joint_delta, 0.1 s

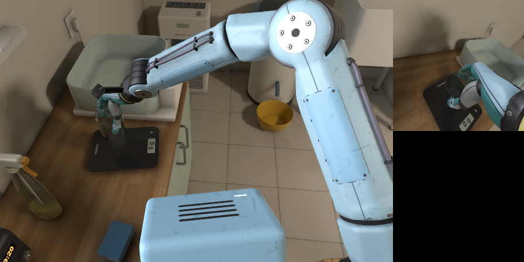R joints -23 47 42 92 -63 16 65, 646 549 944, -23 25 -94, 74 67 0, 68, tips 15 8 125, 21 90 125, 4 91 125, -12 87 122, -27 89 109. Torso joints 599. Camera 62 223 1598, 66 8 -75, 10 -99 -1

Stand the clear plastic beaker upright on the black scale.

R497501494502493495508485t501515500i499488500m500496500r500500500l500500500
